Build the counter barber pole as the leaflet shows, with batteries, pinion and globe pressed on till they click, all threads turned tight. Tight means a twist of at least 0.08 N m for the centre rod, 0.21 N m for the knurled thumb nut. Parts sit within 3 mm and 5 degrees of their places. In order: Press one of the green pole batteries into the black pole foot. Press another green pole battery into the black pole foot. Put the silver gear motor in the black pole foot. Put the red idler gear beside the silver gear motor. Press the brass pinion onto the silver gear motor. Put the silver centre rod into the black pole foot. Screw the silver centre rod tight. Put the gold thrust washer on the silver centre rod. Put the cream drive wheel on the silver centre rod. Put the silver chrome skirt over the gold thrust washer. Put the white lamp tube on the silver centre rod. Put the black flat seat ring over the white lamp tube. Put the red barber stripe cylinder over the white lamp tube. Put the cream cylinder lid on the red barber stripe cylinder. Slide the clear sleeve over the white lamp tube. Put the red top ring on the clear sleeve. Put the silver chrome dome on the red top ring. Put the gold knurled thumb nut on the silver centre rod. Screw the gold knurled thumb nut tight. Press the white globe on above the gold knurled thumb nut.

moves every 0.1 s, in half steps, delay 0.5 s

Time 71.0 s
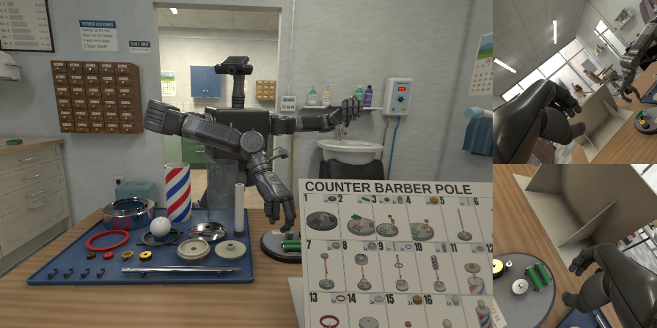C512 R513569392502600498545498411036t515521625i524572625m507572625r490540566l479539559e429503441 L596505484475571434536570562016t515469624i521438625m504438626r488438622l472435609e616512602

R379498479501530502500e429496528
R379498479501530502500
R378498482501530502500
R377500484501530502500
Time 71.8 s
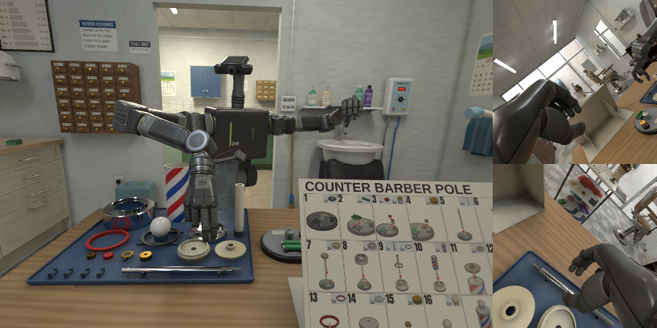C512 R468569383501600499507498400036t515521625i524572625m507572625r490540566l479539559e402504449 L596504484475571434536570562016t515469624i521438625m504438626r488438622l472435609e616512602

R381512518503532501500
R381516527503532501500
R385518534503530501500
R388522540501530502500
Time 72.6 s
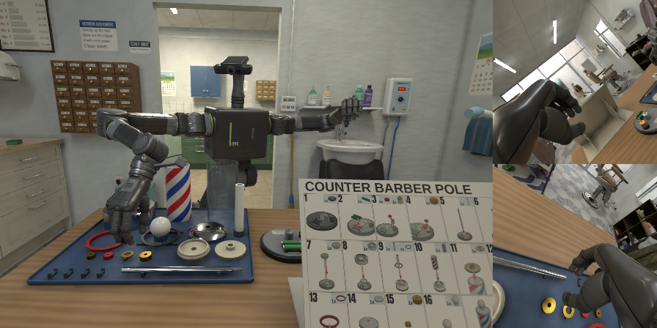C512 R426573387501600499469500405036t515521625i524572625m507572625r490540566l479539559e379510467 L596504484475571434536570562016t515469624i521438625m504438626r488438622l472435609e616512602

hold
R500500500
hold
hold
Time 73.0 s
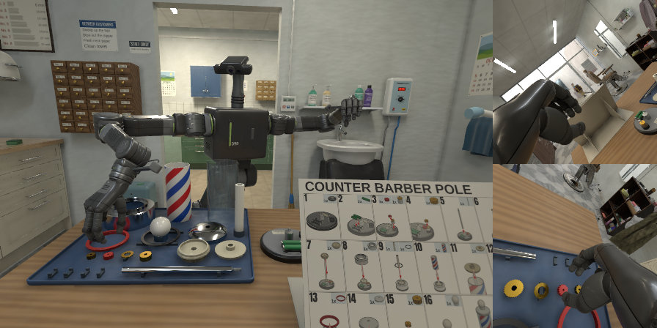C512 R408577394500600499453499412036t515521625i524572625m507572625r490540566l479539559e371514477 L596504484475571434536570562016t515469624i521438625m504438626r488438622l472435609e616512602

hold
hold
R504498500
hold
hold
R502500499
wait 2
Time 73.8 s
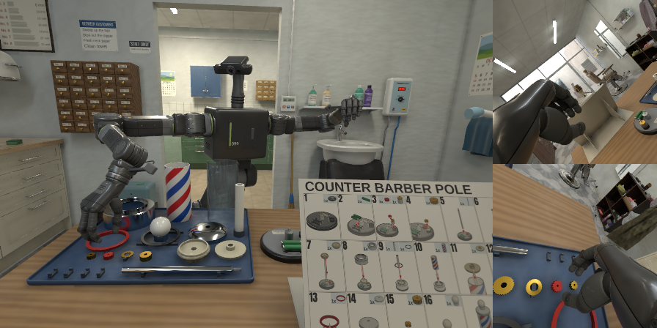C512 R407577395500600499453500412036t515521625i524572625m507572625r490540566l479539559e370514478 L596504484475571434536570562016t515469624i521438625m504438626r488438622l472435609e616512602

R500514500
R499538498
R499554498503502501500
R501554497
R502544499
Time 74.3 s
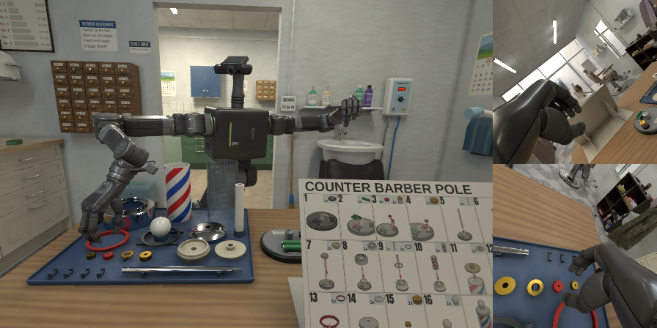C512 R408577395500600499453500412036t515521625i524572625m507572625r490540566l479539559e371514478 L596504484475571434536570562016t515469624i521438625m504438626r488438622l472435609e616512602

R502536499
R500522500
hold
hold
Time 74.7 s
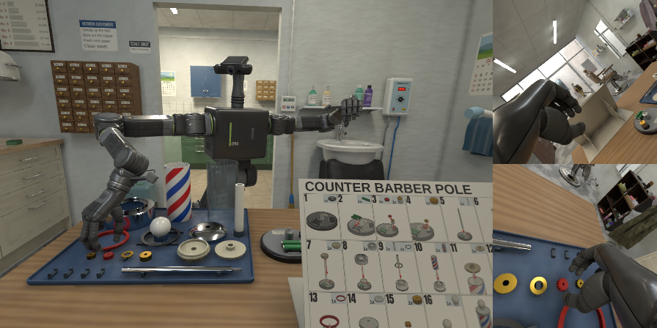C512 R408586394500600501452500412036t515521625i524572625m507572625r490540566l479539559e372514476 L596504484475571434536570562016t515469624i521438625m504438626r488438622l472435609e616512602

Rt500503499i500499500m500499500
Rt500508499i500494500m500493500
Rt500513500i500488500m500488500
Ri500488500m500488500
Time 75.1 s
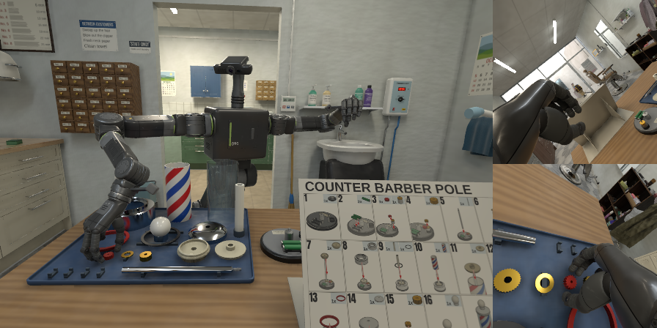C512 R408591394500600501452500412036t515521625i524572625m507572625r490540566l479539559e373515474 L596504484475571434536570562016t515469624i521438625m504438626r488438622l472435609e616512602

Ri500494500
Rt501503498i499499499m499499499r500500499
Rt501509496i499497498m499498497r500500497l500500498
Rt502514495i499495498m499496497
Rt501512496i499494498m500495498r500500497l501500497
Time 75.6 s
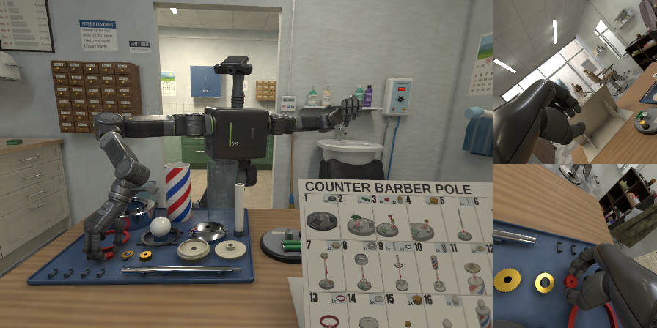C512 R408591394500600500452500412016t515531625i524562626m507562626r490540566l479539559e373515474 L596504484475571434536570562016t515469624i521438625m504438626r488438622l472435609e616512602

Ri499493498m500494498r500500497
Rr500500497l501501498
Rr500500497l500500498
Rt500511497r500500497l500500498
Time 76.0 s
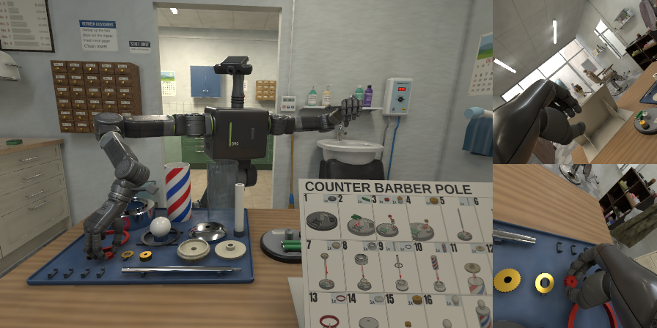C512 R408591394500600501452500412014t515533624i524562625m506562624r490540564l479539557e373515474 L596504484475571434536570562016t515469624i521438625m504438626r488438622l472435609e616512602

Rt500510497l500500498
R500496500t500507498i499495498m500497499r500501497l500501498
R500490500l500501498
R502480499i499495499
R507468501r499501499l500501499
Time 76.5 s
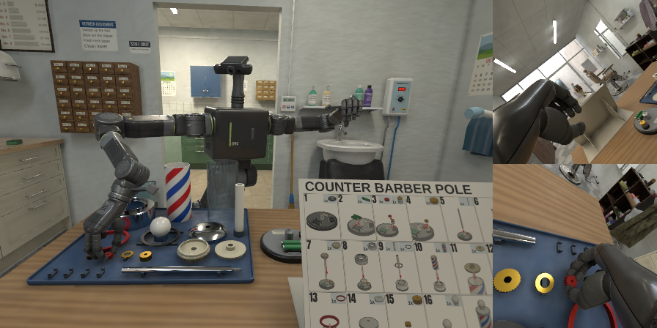C512 R408591394500600501452500412014t515533623i524562625m506561625r490540560l479540555e373515474 L596504484475571434536570562016t515469624i521438625m504438626r488438622l472435609e616512602

R517460502
R547458508
R578456512r500502499e519484472
R601454513500498500500e530478458
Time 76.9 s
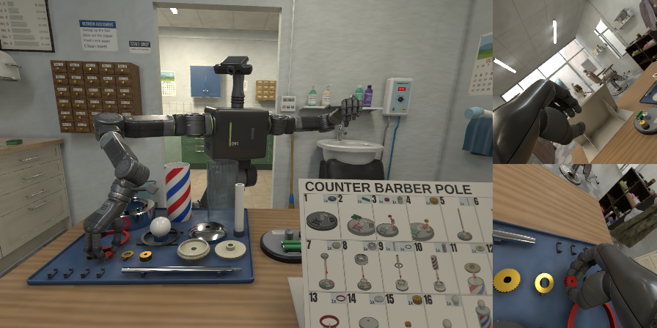C512 R408590394500600501452500412015t515532624i524562625m506562625r491541557l479541552e373514475 L596504484475571434536570562016t515469624i521438625m504438626r488438622l472435609e616512602

R607454515500496500500e539474453
R609458516500490500500
R613464518500480500500
R615474517500470500500
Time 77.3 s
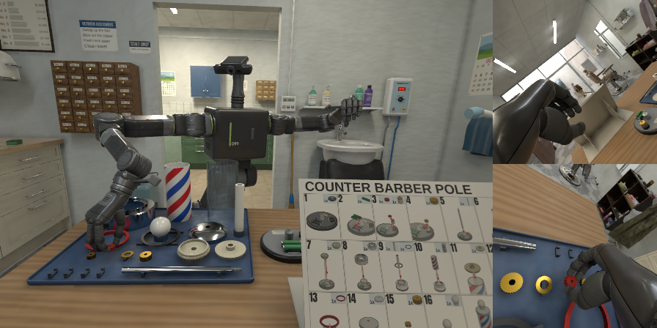C512 R415582395500600500452500412015t515532624i524562625m506562625r490542557l478542551e374513473 L596504484475571434536570562016t515469624i521438625m504438626r488438622l472435609e616512602

R615482517502460499500
R619488517502452499500
R617494518500446500500e547482465
R617498518500442500500
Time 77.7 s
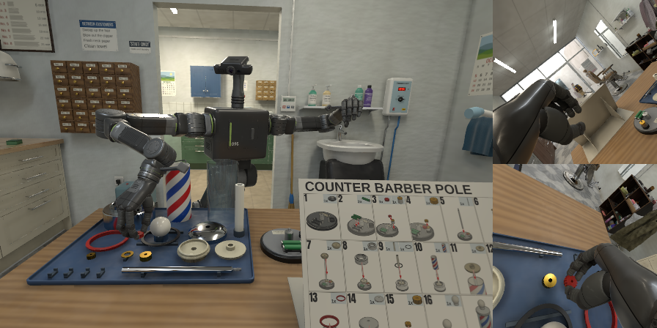C512 R436574398500600500458500409015t515532624i524562625m506562625r490543556l478542551e382509464 L596504484475571434536570562016t515469624i521438625m504438626r488438622l472435609e616512602

R616498517499442498500t500508498i498494498
R616500517501442497500t500510498i498493498m500496499
R617498518499440498500t501512497m500495499
R619498517499440498500m500495498
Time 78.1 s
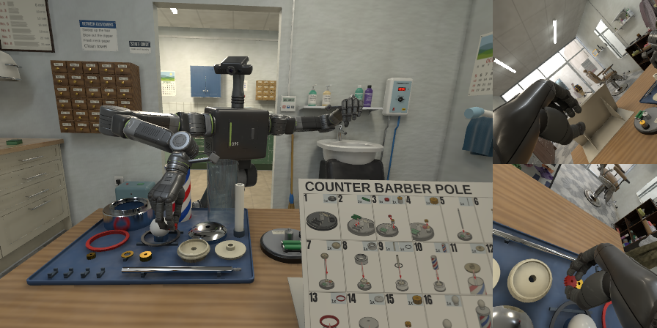C512 R458572401500600500486500401015t515532624i524562625m506562625r490543556l478542551e390506457 L596504484475571434536570562016t515469624i521438625m504438626r488438622l472435609e616512602

R617498518499442498500e568486470
R616498517500444500500i499493497e575488471
R615498517500446500500e580490472
R615498517501454497500
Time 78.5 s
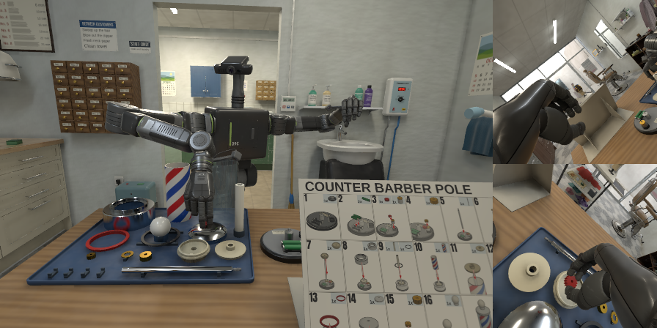C512 R478572404500600501519501402015t514532624i523561625m506562625r490543556l478542551e400504450 L596504484475571434536570562016t515469624i521438625m504438626r488438622l472435609e616512602

R615498517501464497500
R616498517499476498500
R617500518499486498500
R616500519499494498500
